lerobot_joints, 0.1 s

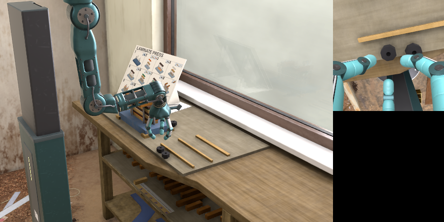R joints 9 -3 104 34 -79 121, 402 9 102, 0 0 -100, -65 -76 0, 44, tips 0 -31 153, 26 15 152, -26 15 152. Torso joints 809. Base. Camera -487 -1534 926, 48 80 -37, 86 -51 0
{"j1.pos": 9.3, "j2.pos": -3.4, "j3.pos": 103.6, "j4.pos": 34.3, "j5.pos": -78.7, "j6.pos": 120.8, "grip.pos": 30, "thumb_x.pos": 0.0, "thumb_y.pos": -30.8, "thumb_z.pos": 152.8, "index_x.pos": 26.2, "index_y.pos": 15.1, "index_z.pos": 152.3, "middle_x.pos": -26.5, "middle_y.pos": 15.3, "middle_z.pos": 152.4, "t1.pos": 809.2, "forward.pos": 0.0, "left.pos": 0.0, "turn_left.pos": 0.0}

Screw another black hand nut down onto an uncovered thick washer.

{"j1.pos": 9.3, "j2.pos": -3.4, "j3.pos": 104.7, "j4.pos": 34.2, "j5.pos": -79.6, "j6.pos": 121.4, "grip.pos": 30, "thumb_x.pos": 0.0, "thumb_y.pos": -31.0, "thumb_z.pos": 152.8, "index_x.pos": 26.3, "index_y.pos": 15.6, "index_z.pos": 152.3, "middle_x.pos": -26.8, "middle_y.pos": 15.3, "middle_z.pos": 152.5, "t1.pos": 787.1, "forward.pos": 0.0, "left.pos": 0.0, "turn_left.pos": 0.0}
